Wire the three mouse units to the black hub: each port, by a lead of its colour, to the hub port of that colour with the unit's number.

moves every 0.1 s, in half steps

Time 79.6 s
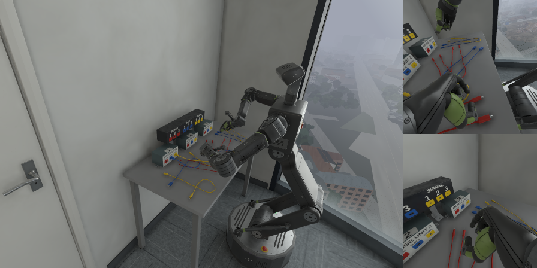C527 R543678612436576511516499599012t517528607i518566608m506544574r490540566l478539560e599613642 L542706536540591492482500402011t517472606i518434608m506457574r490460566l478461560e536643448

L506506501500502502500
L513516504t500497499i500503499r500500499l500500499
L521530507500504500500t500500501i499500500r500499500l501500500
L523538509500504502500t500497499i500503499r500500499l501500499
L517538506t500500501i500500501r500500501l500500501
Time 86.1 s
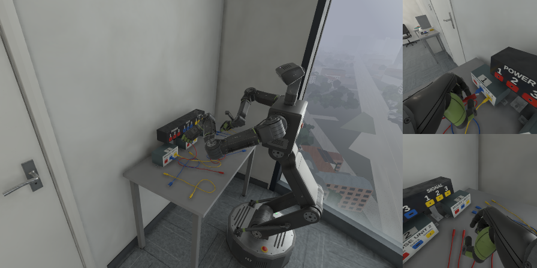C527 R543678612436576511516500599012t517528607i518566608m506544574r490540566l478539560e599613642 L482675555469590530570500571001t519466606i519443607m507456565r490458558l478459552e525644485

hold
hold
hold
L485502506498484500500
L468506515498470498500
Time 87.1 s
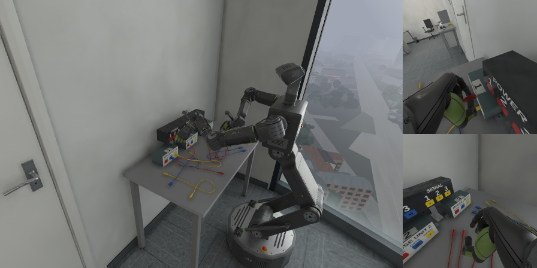C527 R543678613436576511516500599012t517528607i518566608m506544574r490540566l478539560e599613642 L466681562465592519549501587001t519465606i519443608m507456564r490457557l478459552e527643504

L485506510t501494497i501507497r500499498
Li501506497m500499499
L500498500t500497499i500503498
hold
Lm500500501r500500501l500501501
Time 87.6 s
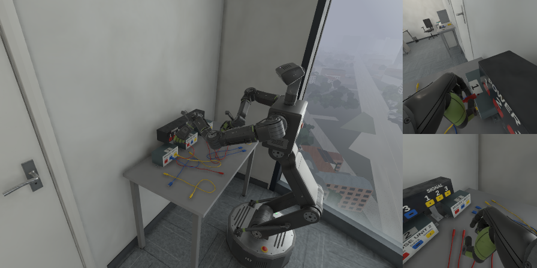C527 R543678613436576511516500599012t517528607i518566608m506544574r490540566l478539560e599613642 L465682563464591520550501587001t519465606i519443608m507455563r490457556l478458551e527642506

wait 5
L502498498
hold
hold
hold
L498498500
L490498501
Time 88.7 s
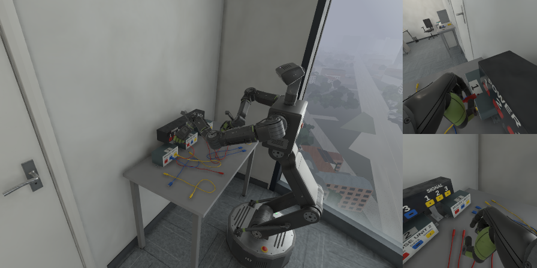C527 R543678613436576511516500599012t517528607i518566608m506544574r490540566l478539560e599613642 L464682563464591520550501587001t519465606i519443608m507455564r490457557l478459552e527642506

L482498504
L477500505500502500500
L480498505
L487496506
L491496505
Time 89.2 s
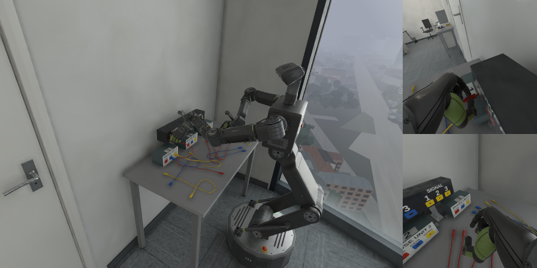C527 R543678613436576511516500599012t517528607i518566608m506544574r490540566l478539560e599613642 L459682564465591520550500586001t519465606i519443608m507455564r490457557l478459552e527640510

L494496503
L496494501
L498494502
Lt501496498i501505498
Lt501495498m500500499r500500499
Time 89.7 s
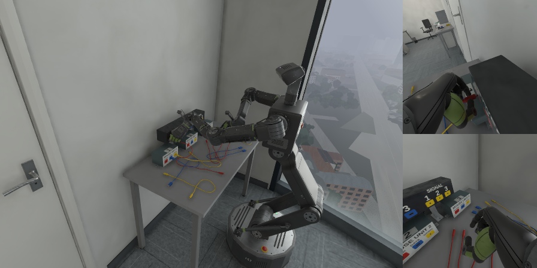C527 R543678612436576511516500599012t517528607i518566608m506544574r490540566l478539560e599613642 L458682565465591520550501586001t518465606i519443607m507455564r490457557l478459552e528639512

Lt501494497i501506497l501499499
Lt501493497i501507497
Lt502492496i502508496
hold
Lt502490495i502510494
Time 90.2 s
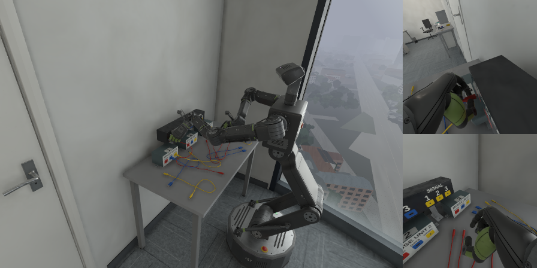C527 R543678612436576511516500599012t517528607i518566608m506544574r490540566l478539560e599613642 L458682564465591520550501587001t519465606i520443608m507455563r490457556l478458551e528639512

Lt503482490i503517488m500500501r500500501l500501501
Lt503477485i504522483
L500496500t504476484r499500500
L496494503500498502500t504476484i506523483m500500499r500500499l500499499
L493492505
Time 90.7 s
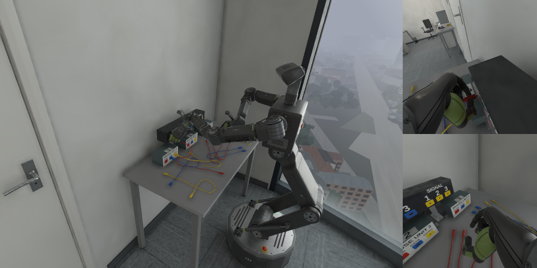C527 R543678612436576511516500599012t517528607i518566608m506544574r490540566l478539560e599613642 L457682565464591519549501587000t518464606i518444608m507455563r490457556l478458551e528639512

L489492508500498500500
L489492508
L491492505
L493492505
hold
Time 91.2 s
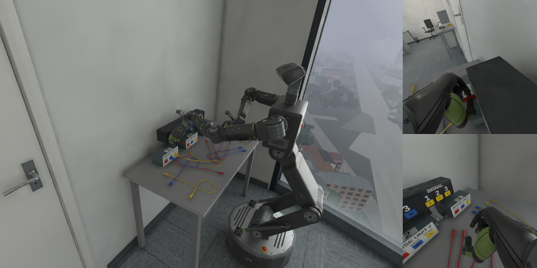C527 R543678612436576511516500599012t517528607i518566608m506544574r490540566l478539560e599613642 L456682566465592519549501587000t517464606i518444609m507455563r490457556l478458551e528638515

hold
L501494504t504481488i504518486
L506496503t501493497i501507496e497496494
L506496501t500501500i500499500
L508496501t500504500i500497500
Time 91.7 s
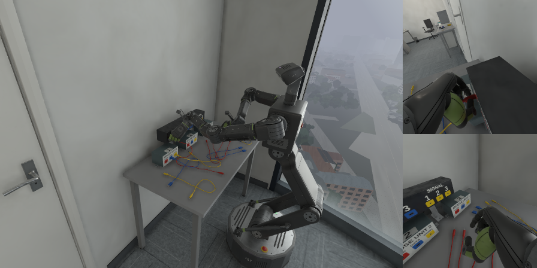C527 R543678613436576511516500599012t517528607i518566608m506544574r490540566l478539560e599613642 L456682566464591519549501587001t518465606i518442609m507455563r490457556l478458551e528637514

L510496499t500506502i500495500
L514498496t500509502i499492499m500501505r500501502l501502503
L521500489t500504500i499493498m500501506r500502506l500501503
L522500485i499496499m500500506r500501504l501502506
L520498487i500500499m500500506r500501503l500501503
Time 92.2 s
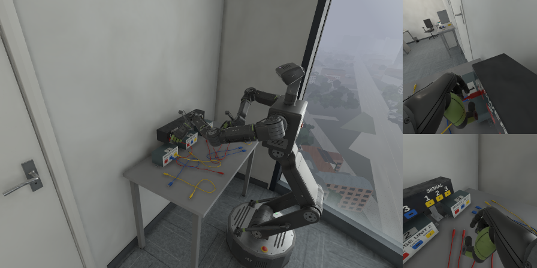C527 R543678613436576511516500599012t517528607i518566608m506544574r490540566l478539560e599613642 L461682564464591519549501587011t518471607i517434608m507456569r490459561l478460555e527640510

L515498492i500502500m500500505r500502504l500500502
L509498495m500501504l501501503
L504498497l501501503
Lr500500502
Lr500499501l500500501
Lr500499501l500500501
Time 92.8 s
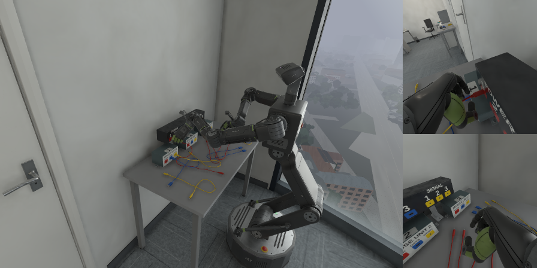C527 R543678613436576511516500599012t517528607i518566608m506544574r490540566l478539560e599613642 L462682563464591519549501587010t518471607i518435608m507457574r490460566l479461559e527641509

hold
hold
R503498510500502498500 L508496497t500501500i500499500
R504496526499504496500 L515492492
R505494550497506492500 L530486484
R506492570496508488500 L543480478
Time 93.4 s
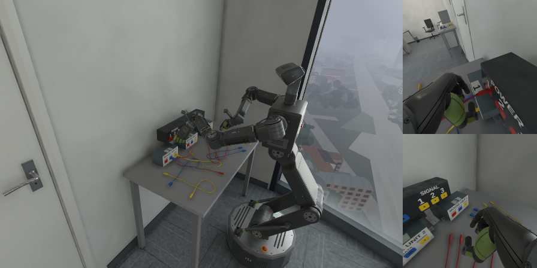C527 R543678621440579512520500598012t517528607i518566608m506544574r490540566l478539560e603611645 L467680561464591519549501587011t518472607i518434608m507457574r490460566l479461560e527642505

R508490586496510486500 L560474463500504502500
R509490596496512484500 L570472450503508504500e492514424
R509490598496512484500 L570484434507516509500e496516400
R507490598496512484500 L564498422510522515500e505520378
R507494596494512485500 L559508419512526516500e516518369
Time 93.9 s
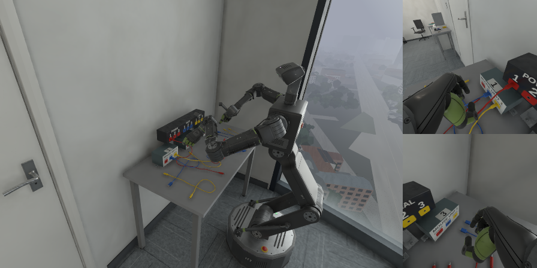C527 R544676647454588514530500595012t517528607i518566608m506544574r490540566l478539560e616606653 L484676546459586530560501580011t518472607i518434608m507457574r490460566l479461560e527646482

R506502590494512487500 L556512424514528516500e524508369
R505524568497510490500 L553510428516526514500e529492377
R506550542499506492500 L546508437514522512500
R502564518 L532506455509516509500
R501568504 L520504473506510503500
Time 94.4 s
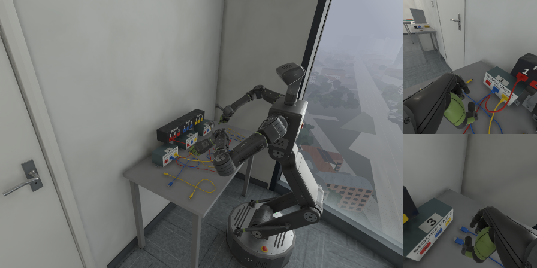C527 R545688661462591515536500593012t517528607i518566608m506544574r490540566l478539560e618610654 L496678531457577547575501566011t518472607i518434608m507457574r490460566l479461560e535645451

R502568498 L511500488502506502500
R502566498
R502562500 L502498500500500500500
R504554499
R504536499
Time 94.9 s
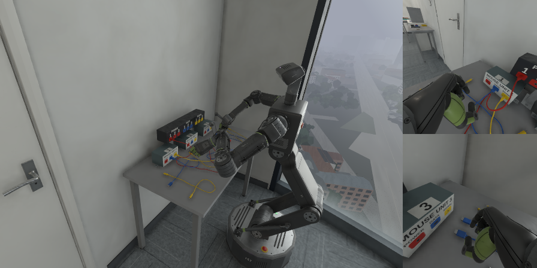C527 R545705660462591515536500593012t517528607i518566608m506544574r490540566l478539560e614620652 L497679531458577549576501565011t518472607i518434608m507457574r490460566l479461560e537644448

R502520498
R502508498
R502502500
hold
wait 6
R500498498
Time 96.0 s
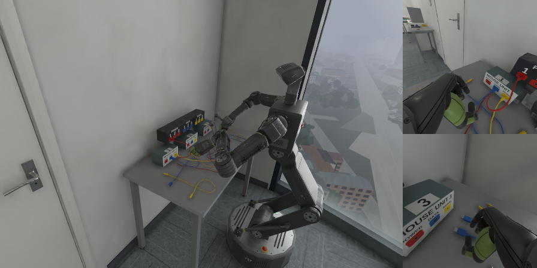C527 R545707660462591515536500593012t517528607i518566608m506544574r490540566l478539560e613622651 L497679531458577548576501565011t518472607i518434608m507457574r490460566l479461560e536644448

hold
R502498498
hold
hold
R497504505t500499500i500501500
R491512509
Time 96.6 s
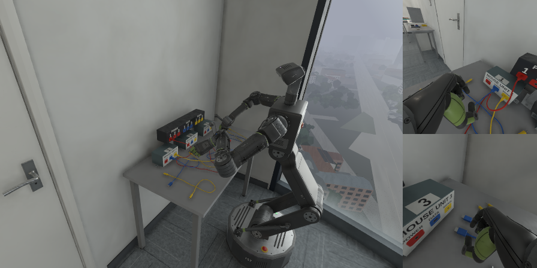C527 R544707660462591515536500593012t517528607i518566608m506544574r490540566l478539560e613622651 L497679531458577549576501565011t518472607i518434608m507457574r490460566l479461560e537644448

R486522516
R483530521
R488532514
R497528505
R500518500
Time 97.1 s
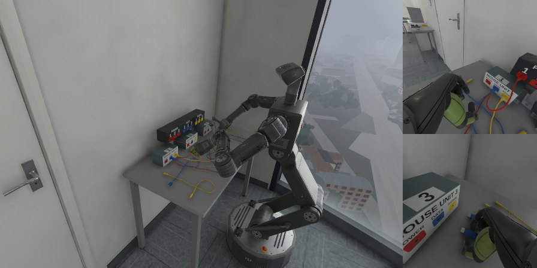C527 R541715664462591515536500593013t517527607i518567608m506544574r490540566l478539560e609628648 L497679531458577548576501565011t518472607i518434608m507457574r490460566l479461560e537644448

R502510500
hold
R504504501
Ri499501500
hold
Rt500505500i500495500
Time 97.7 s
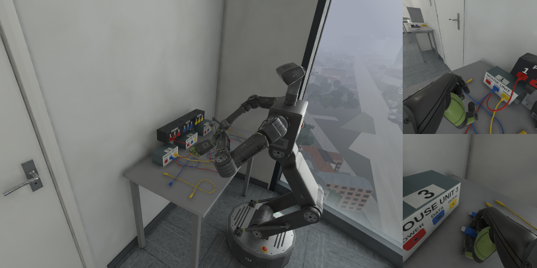C527 R541716664461591515536500593013t517527606i517567607m506544574r490540566l478539560e609629647 L497679530458577549576501565011t518472607i518434608m507457574r490460566l479461560e537644448

hold
R502502502
Ri501495500
hold
R504502499t500498500i500499500
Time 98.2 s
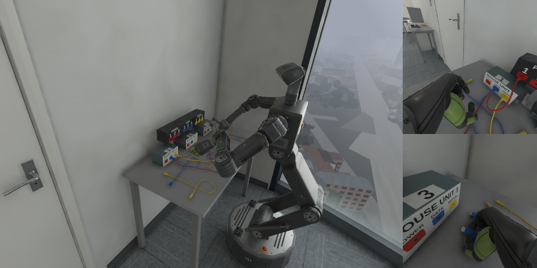C527 R541716664462591515536500593006t518532606i518561608m506544574r490540566l478539560e609629647 L497679531458577549576501565011t518472607i518434608m507457574r490460566l479461560e536644448

Rt500501499i500498498m500500498r500501499l501500498
R504498499t501505498i501495497m500500497r500500497
R504488499t500507497i501494497m500500497l501500497
R504470501t500506498i501493498m500500497r500500497
R502454500500502502500t500503499i501495499m500500497r500500497l501500497
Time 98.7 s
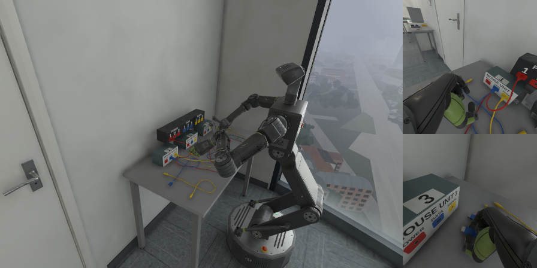C527 R541712664462591515536500593005t518532606i518561608m506544571r490540562l479539557e610627648 L497679531458577549576501565011t518472607i518434608m507457574r490460566l479461560e537644448

R494452489500512500500t500502500i501496499m500500497r500500497e488474498
R483462482500520500500t500502499m500500497r500500497l500500498e470484484
R470490490500518500500t500503499i500496498m500500497r500501497l500500498
R464514505500514500500t500502499m500500497l500501498
R471518510m500500497
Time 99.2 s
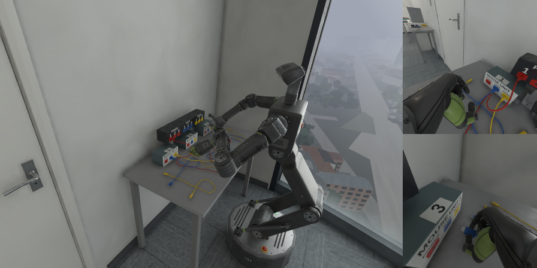C527 R534709663464591520549500587005t518532606i518560608m507544566r490541558l479540553e603626644 L497679530458577548576501565011t518472607i518434608m507457574r490460566l479461560e537644448

R485510508m500501498r500501499l500501499
R497502505l500501499
Rr499501499
R502498500r499501499
hold
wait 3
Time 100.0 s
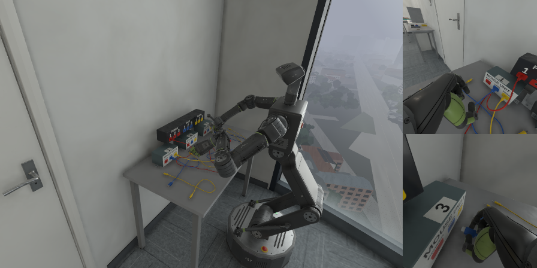C527 R533710664464591520549500587005t518532606i518560608m507545564r490542557l478541552e602627642 L497679531458577548576501565011t518472607i518434608m507457574r490460566l479461560e537644448

R496498503
R491496505
R485496506500502500500
R481496511
R481496509
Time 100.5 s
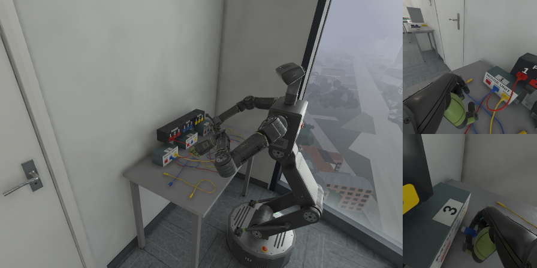C527 R529710666464591520550500587005t518532606i518560608m507545564r490542557l478541552e599628639 L497679531458577548576501565011t518472607i518434608m507457574r490460566l479461560e537644448

R485496510
R489496508
R493498505
R497498505
hold
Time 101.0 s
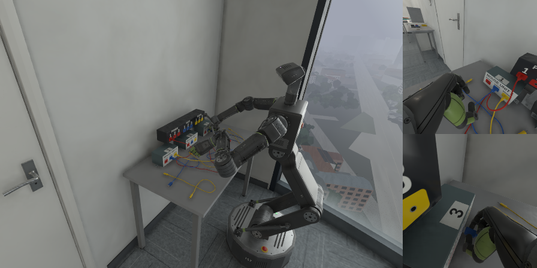C527 R526710667464591520550500587005t517532606i518561608m507545564r490542557l478541552e597629637 L497679530458577549576501565011t518472607i518434608m507457574r490460566l479461560e537644448

R498496502t500504498i501495497m500500499
Ri501494497r500501499l500501499
Rt501505497i501493496
Rt502506497i502492496m500500499
Rt502507497i502491496
Rt502509495i502489494
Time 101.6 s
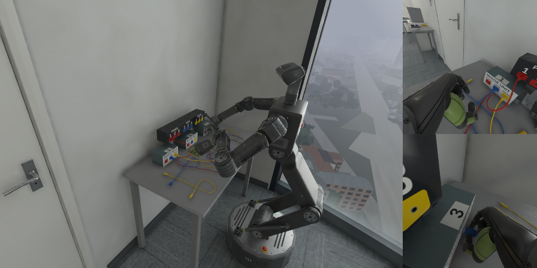C527 R526710667464591520550500587005t518533606i519561608m507545563r490543556l478542551e597630637 L497679530458577549576501565011t518472607i518434608m507457574r490460566l479461560e537644448

Rt502517491i503482489m500500501r500500501l501499501
Rt503523486i505477484l501499500
R500498502500502500500r500501500
R496496503500504500500t504525485i505476483m500500499l500500499
R495494505500506500500r500500499
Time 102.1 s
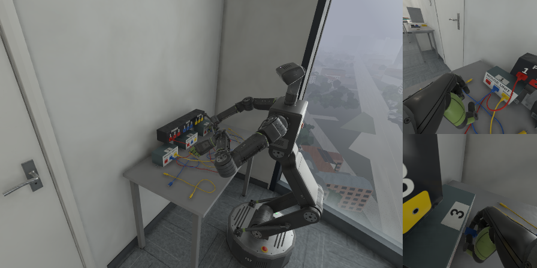C527 R526710667465591521551500586005t517533606i518560608m507545563r490543557l478541551e596630636 L497678530458577549576501565011t518472607i518434608m507457574r490460566l479461560e537644448

R491494505500506500500r500500499
R491494507
R491494507
R493496505
hold
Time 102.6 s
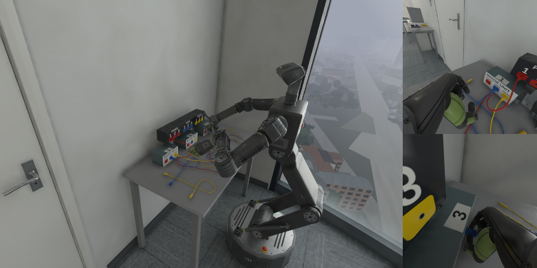C527 R525709668466591522553500585005t516533606i518561609m507545563r490543556l478541551e595631634 L497679530458577549576501565011t518472607i518434608m507457574r490460566l479461560e536644449

hold
R501496504t503513493i503486492
R505498503t499500500i500499500
R505498503t499498500i499502500
R505498503t499496500i498505500
R510500499t500493500i498508499m500499503r500499502l500499501
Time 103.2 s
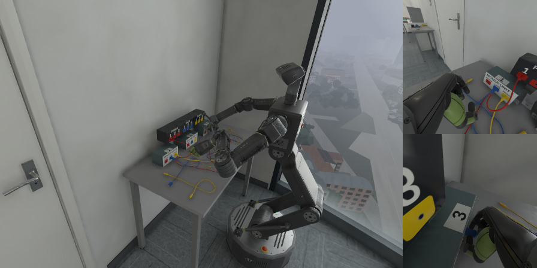C527 R525709668465591522553500585007t515531606i518562609m507545563r490543556l478541551e595630635 L497679530458577549576501565011t518472607i518434608m507457574r490460566l479461560e537644448

R515500494500498500500t501493500i499506499m500499507r500500504l501498505
R521502489500494500500t502497500i500503499m500498507r500499504
R525502489500494500500m500499507r500497504
R523502489498496500500t501502500i500499500m500500505r500498504l500500502
R517500492500496500500r500499504l500500502
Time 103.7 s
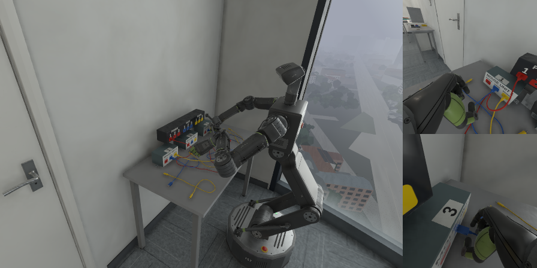C527 R530710666464591520550500587014t517526606i517568608m507543572r490540562l479539556e599629640 L497679531458577549576501565011t518472607i518434608m507457574r490460566l479461560e537644448

R509500495500498500500m500501502r500500504
Rr500500502l500500502
Rr500500502
R502498500l500500502
hold
Rl501500501
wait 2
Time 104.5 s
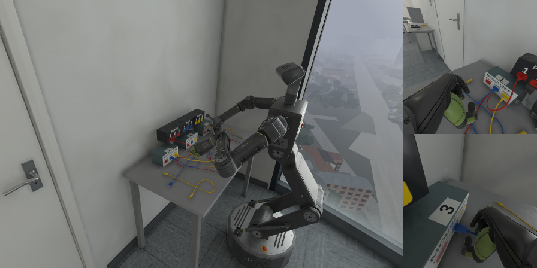C527 R531711665464591520549500587013t517527606i517567608m507544574r490540566l479539559e600628640 L497679531458577549576501565011t518472607i518434608m507457574r490460566l479461560e537644448

R506496497t500502499i500498499
R513492494t501505498i501495498m500500499r500500498l500500499
R525488489t500502500i500498500m499500500r500500499l500499500
R536480483t500504499i500496499m500500498r500500498l500500498
R545458478t500498501i500502501m500500501r500500501l500500501
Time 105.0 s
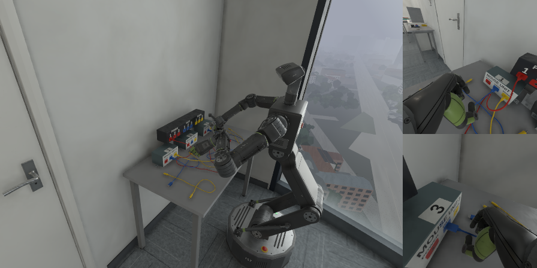C527 R537707662464591520549500587007t517531605i518563607m506544573r490540565l479539558e603626644 L497679531458577549576501565011t518472607i518434608m507457574r490460566l479461560e537644448

R549438473t500498501
R550428469
R550424469
R548422471
R548422471
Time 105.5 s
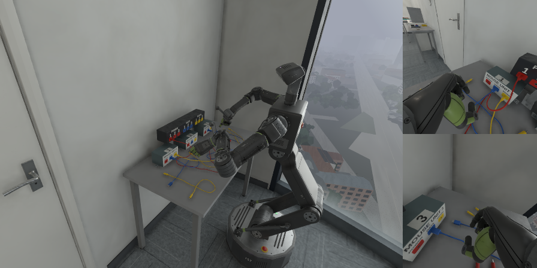C527 R550687655464591520549500587011t517529606i518566607m506544574r490540566l478539560e614613653 L497679530458577549576501565011t518472607i518434608m507457574r490460566l479461560e537644448

R545428472
R539438476
R528456484
R517472490
R509486495
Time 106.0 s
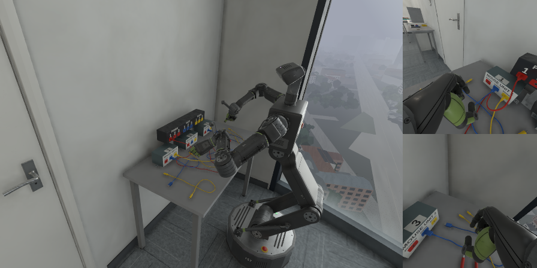C527 R558675650464591520549500587011t517529606i518566607m506544574r490540566l478539560e622606656 L497679531458577549576501565011t518472607i518434608m507457574r490460566l479461560e537644448

hold
hold
B500501500
B500507500
B500518500
B500531500
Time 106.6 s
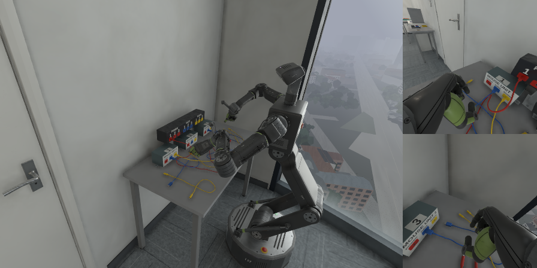C527 R557676648464591519549501587011t517529606i518566607m506544574r490540566l478539560e620606653 L496678529458577548576501565011t518472607i518434608m507457574r490460566l479461560e535644446

B500541500
B500549499
B499555499
B499557499
B500555500
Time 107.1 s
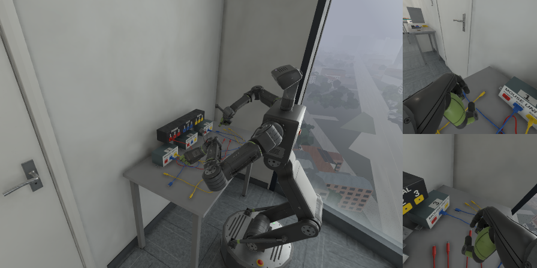C527 R544675624464591520549500587011t517529606i518566607m506544574r490540566l478539560e607606629 L482679504458577549576501565011t518472607i518434608m507457574r490460566l479461560e522644422

B500551500
B500544500
B500535499
B500524499
B499512500
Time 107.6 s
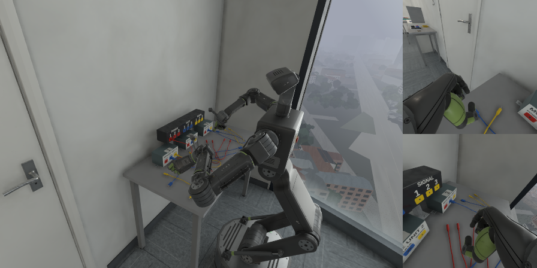C527 R533675604465591520550500587011t517529606i518566607m506544574r490540566l478539560e597606610 L471679485458577549576500564011t518472607i518434608m507457574r490460566l479461560e510644404

hold
hold
hold
hold
hold
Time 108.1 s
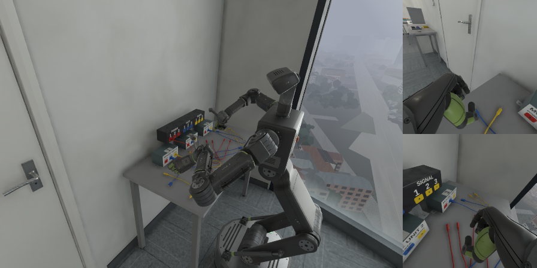C527 R533675604464591520549500587011t517529606i518566607m506544574r490540566l478539560e597606610 L472678485458577549576501565011t518472607i518434608m507457574r490460566l479461560e510644403

hold
hold
hold
R503498504500504500500
R501498506500510500500
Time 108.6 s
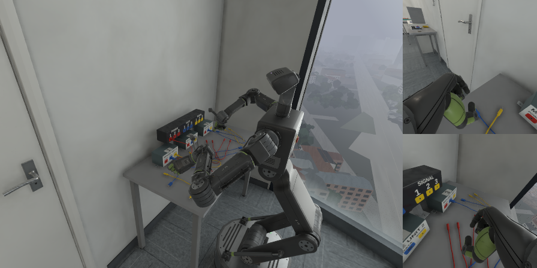C527 R533675604465591521550500586011t517529606i518566607m506544574r490540566l478539560e596606609 L471679485458577549576501565011t518472607i518434608m507457574r490460566l479461560e510644402

R499498510500518500500
R498498514500524500500
R497498519500530500500
R497498521500534500500
R499498522500536500500e470498486
